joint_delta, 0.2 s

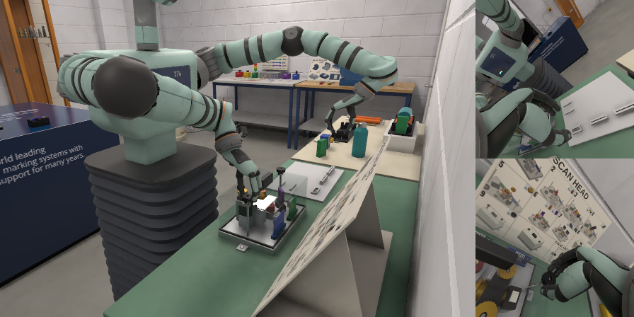R joints 89 45 -94 128 87 -113 165, 402 -104 134, 0 0 -100, 93 -38 0, 23, tips 12 21 105, 20 57 105, 5 57 105. L joints 106 43 -136 47 -154 -128 -113, 511 301 213, 0 0 -100, 95 32 0, 35, tips 13 -15 104, 20 -63 106, 6 -63 105. Torso joints 315. Base. Camera 715 -652 469, -49 80 -36, 85 52 -2

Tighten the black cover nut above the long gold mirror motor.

R500500500500500500499511t500494500i500506500m500506500 L500500500500500500500499t500500500i500500500m500500500 B500500500
